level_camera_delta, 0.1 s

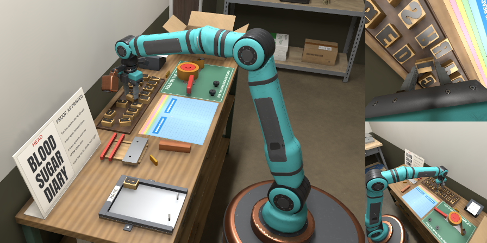R -207 899 1503, 1 100 0, 79 -1 -61, 44. Camera 942, 1 57 82, 100 -2 0

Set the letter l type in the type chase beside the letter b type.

R501469488500500500489
